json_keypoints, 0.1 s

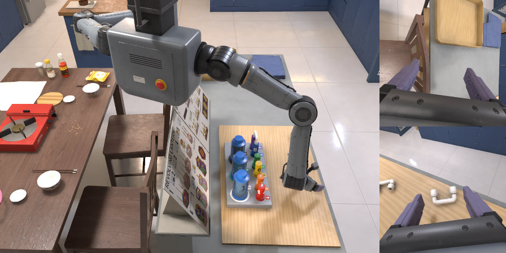R 147 -672 70, 67 -42 -62, -53 -85 0, 82. L 609 327 329, 52 -22 -83, 19 -91 36, 94. Base. Camera -1018 -620 1304, 68 33 -65, 42 -91 -2
{"right": {"points": [66.2, -622.4, 143.6, 173.4, -628.9, 69.6, 119.7, -715.7, 69.8]}, "left": {"points": [546.7, 352.8, 427.7, 620.3, 274.9, 349.2, 598.2, 379.0, 308.1]}, "base": [0.0, 0.0, 0.000]}

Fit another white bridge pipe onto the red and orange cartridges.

{"right": {"points": [73.9, -624.7, 128.6, 181.0, -632.1, 54.6, 126.5, -718.4, 54.8]}, "left": {"points": [546.7, 352.9, 427.6, 620.3, 275.0, 349.0, 598.2, 379.0, 307.9]}}
